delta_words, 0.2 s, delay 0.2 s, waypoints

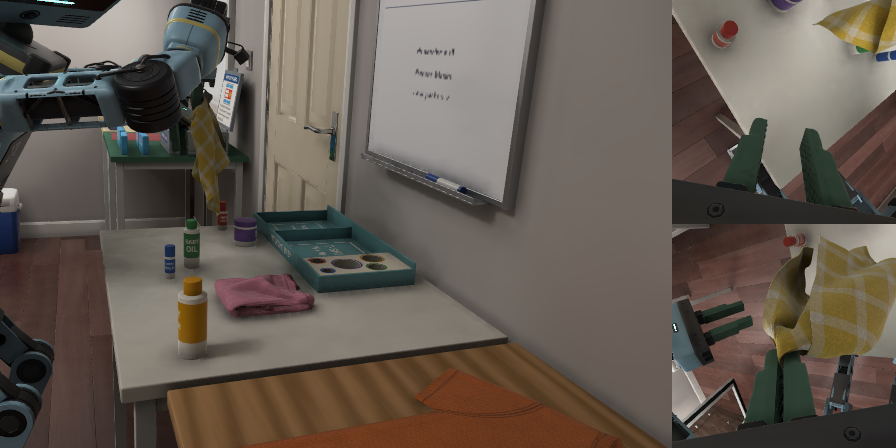R -309 121 1422, -21 86 47, 32 52 -79, 2. L -384 264 1587, 20 85 -49, -31 -42 -85, 29. Base. Camera 1248, 2 26 96, 100 -7 0

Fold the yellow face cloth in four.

R down 26 away 3 tipaway 0 close 2 L right 7 down 2 away 4 tipaway 4 ccw 7 tipleft 5 B500500500
